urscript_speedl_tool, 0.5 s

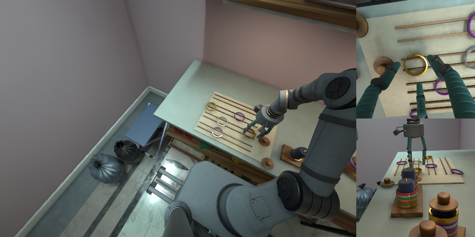R 438 727 326, 0 100 0, -99 0 -11, 76. Base. Camera 790, 0 87 49, 100 0 0

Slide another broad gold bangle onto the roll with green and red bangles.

speedl(in_tool([0.001, 0.002, 0.054, 0.00, 0.00, 0.00]), a=5)
rq_move(103)
set_base([0.000, 0.000, 0.000])
